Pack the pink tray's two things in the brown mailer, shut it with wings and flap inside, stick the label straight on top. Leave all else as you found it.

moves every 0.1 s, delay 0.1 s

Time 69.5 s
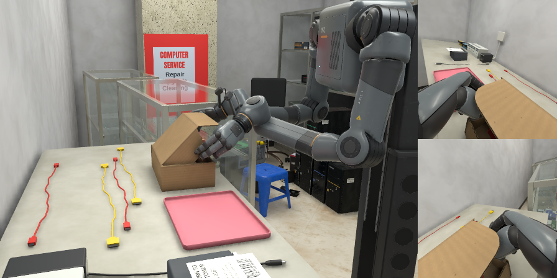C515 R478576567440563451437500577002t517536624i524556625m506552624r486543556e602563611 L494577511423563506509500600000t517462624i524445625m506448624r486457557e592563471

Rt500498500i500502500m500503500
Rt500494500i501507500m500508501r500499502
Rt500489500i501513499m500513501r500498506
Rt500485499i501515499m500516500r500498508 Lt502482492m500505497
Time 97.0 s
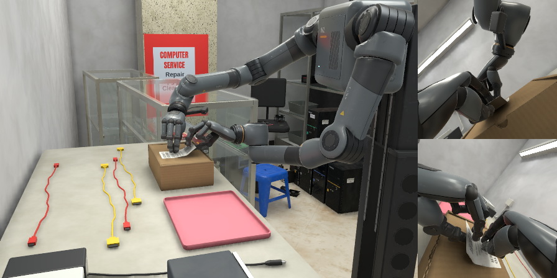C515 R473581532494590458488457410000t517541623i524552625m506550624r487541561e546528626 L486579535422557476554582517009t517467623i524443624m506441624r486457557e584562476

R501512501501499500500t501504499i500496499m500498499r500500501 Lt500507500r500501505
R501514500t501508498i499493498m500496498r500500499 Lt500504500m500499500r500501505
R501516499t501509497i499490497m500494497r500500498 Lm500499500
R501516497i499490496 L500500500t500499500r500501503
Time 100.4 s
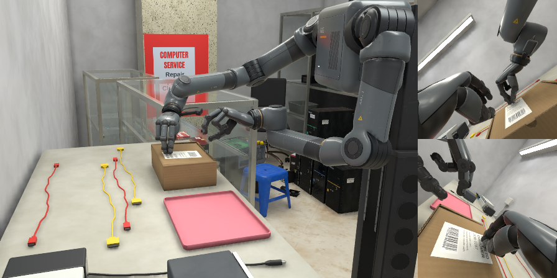C515 R468582531495591458488458410000t517546622i524554625m506549624r486542556e544529621 L501567527428566478563576520017t517470624i525437624m506437625r487460567e596563466

R516508505e508501514 L512485451503499489500
R520508507 L512485451503499488500
R522507508 L511485455503500489500
R522507508 L507490472501500494500
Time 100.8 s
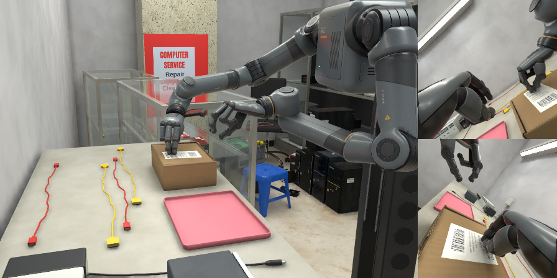C515 R473582532493590458488457410000t517547621i524555626m506550624r486542556e546529625 L507560505440578482575562524017t517470624i525437624m506437625r487460567e608559452

R522507507 L502497491500499498500
R522507508
R521507508
R522507507
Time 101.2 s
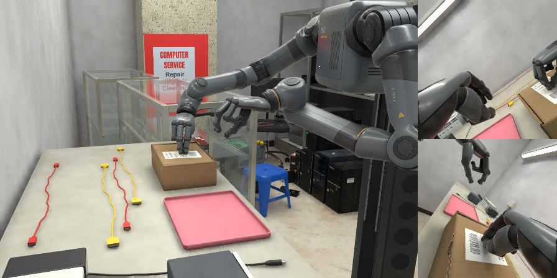C515 R482583535493590458488457410000t517547621i524555626m506550624r486542556e552529632 L510558498445582483578557525017t517470624i525437624m506437625r487460567e612557448

R522507506
R515506504e506497508
hold
hold
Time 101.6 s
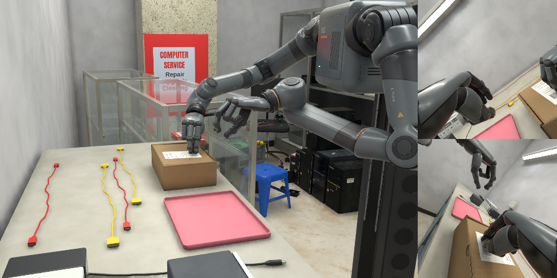C515 R489583537493590458488457410000t517547621i524555626m506550624r486542556e556528637 L510558498445582483578558525017t517470624i525437624m506437625r487460567e612557448

hold
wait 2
L500500500
L501499500
hold
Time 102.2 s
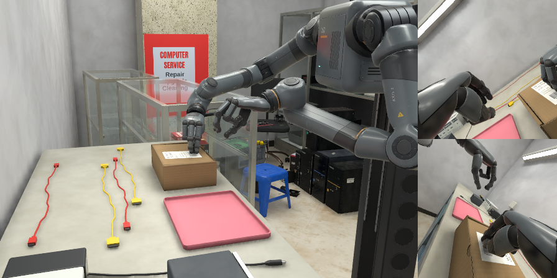C515 R489583537494590458488457410000t517547621i524555626m506550624r486542556e556528637 L510558498445582483578558525017t517470624i525437624m506437625r487460567e612557448

hold
R501504501
R501491501t501502499i499493498m500499499r500500501
R501476503t500489502i501505500m500511501r500499505 L500500500
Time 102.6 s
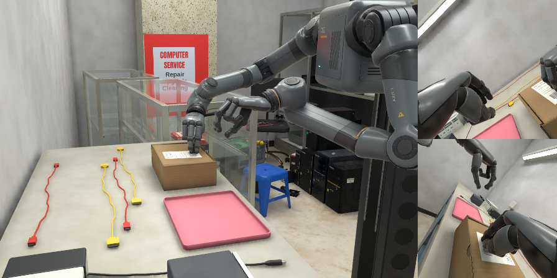C515 R489583537494591458488458410000t517547621i524555625m506549624r486542556e556528637 L510558498445582483578558525017t517470624i525437624m506437625r487460567e612557448

R497466513501503500500t500478502i501514500m500520502r500498508
R494467526501506500500t500473502i502518500m500523502r500500507
R491474537501509499500t500480501i501513500m500516500r500499505e512475523
R488480545502511499500i501510499m500509499r500499503
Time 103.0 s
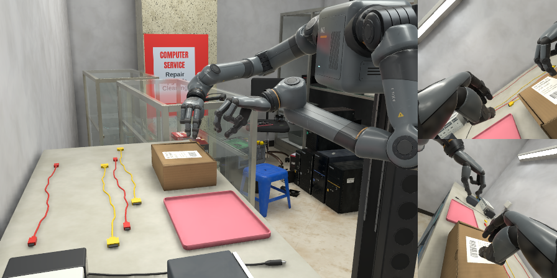C515 R487570545492591460482459411029t517524624i525569626m506570626r487541564e557521644 L510558498445582483578558525017t517470624i525437624m506437625r487460567e612557448

R486482548503512499500r500499502
R486483549502512499500
R487483549502512499500
R487483548503512499500
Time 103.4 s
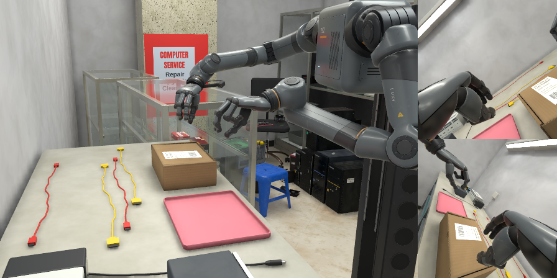C515 R481562567486593465465462414041t517518624i526576625m506576625r487540566e565510653 L510558498445582483578558525017t517470624i525437624m506437625r487460567e612557448

R487484546503512499500e513475511
R488486541502510499500
R492491528501507499500
R497496512
